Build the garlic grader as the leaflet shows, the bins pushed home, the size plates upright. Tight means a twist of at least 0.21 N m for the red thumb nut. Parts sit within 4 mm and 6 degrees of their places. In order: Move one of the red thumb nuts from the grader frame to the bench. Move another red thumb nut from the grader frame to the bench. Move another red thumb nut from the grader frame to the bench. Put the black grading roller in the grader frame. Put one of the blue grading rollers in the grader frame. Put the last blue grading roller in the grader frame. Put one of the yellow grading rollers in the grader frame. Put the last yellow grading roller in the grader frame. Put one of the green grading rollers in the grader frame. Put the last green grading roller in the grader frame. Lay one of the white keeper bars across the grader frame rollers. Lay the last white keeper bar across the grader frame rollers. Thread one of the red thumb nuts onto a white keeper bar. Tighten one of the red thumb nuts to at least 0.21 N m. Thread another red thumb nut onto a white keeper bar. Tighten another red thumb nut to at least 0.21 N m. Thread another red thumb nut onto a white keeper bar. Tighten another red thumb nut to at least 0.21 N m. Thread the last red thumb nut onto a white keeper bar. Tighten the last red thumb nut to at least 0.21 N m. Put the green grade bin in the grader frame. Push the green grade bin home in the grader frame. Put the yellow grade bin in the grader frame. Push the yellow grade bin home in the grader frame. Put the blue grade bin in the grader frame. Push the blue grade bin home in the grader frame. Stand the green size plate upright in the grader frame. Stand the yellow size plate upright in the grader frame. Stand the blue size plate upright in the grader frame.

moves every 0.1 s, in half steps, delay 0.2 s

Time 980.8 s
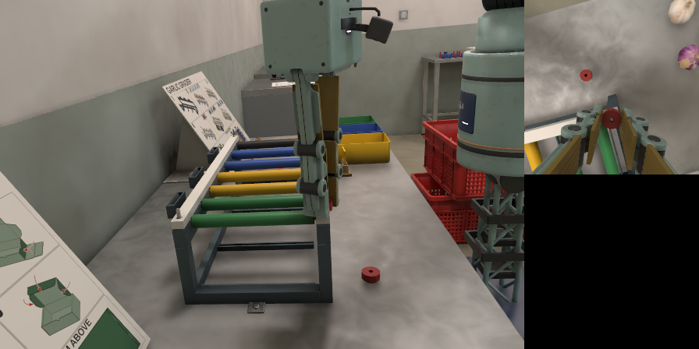C519 R516548377499600500446500416026e582400451

R500500500500586500500
R501500502500584500500
R501500502500582500500
R501500502500568500500
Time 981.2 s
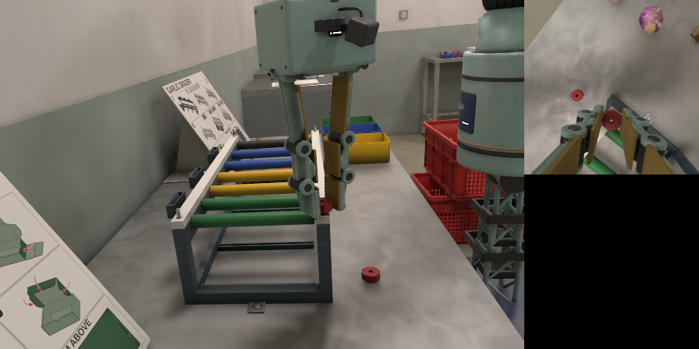C519 R516548377500600500407500463026e582400451

R501500502500538500500
hold
hold
R501500502502538499500
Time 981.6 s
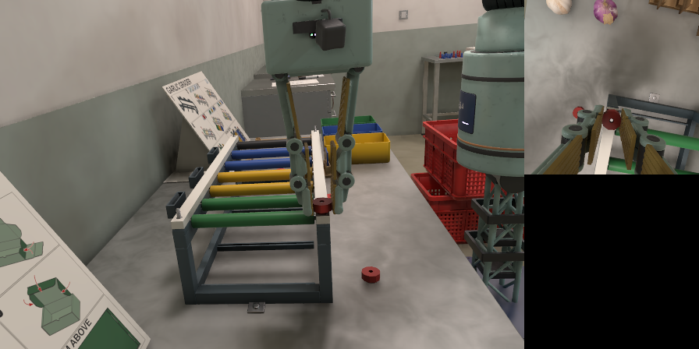C519 R516548377499600500400500506025e582399452

R501500502502572499500
R502500499500570500500
R500500500500538500500
hold
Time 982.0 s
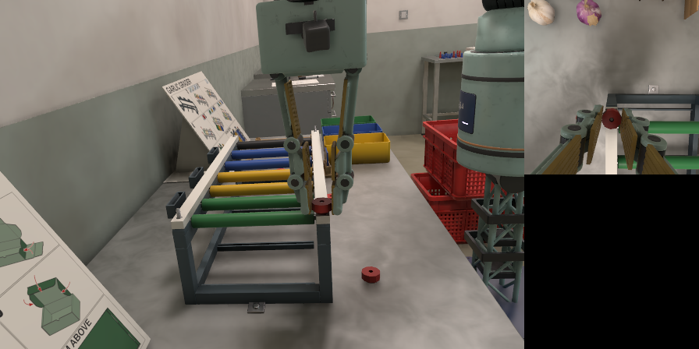C519 R516548377500600500405500531027e582400452

hold
R502500499500502500510
R500500500500502500509
hold
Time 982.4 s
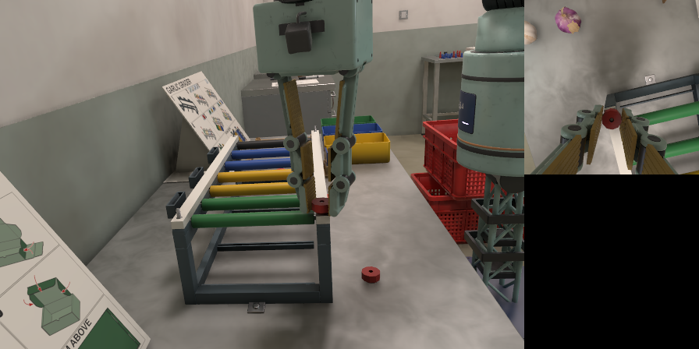C519 R516548377500600500411500546026e582400452

R500498500
R500496500
R500478500
R500458500500496500500
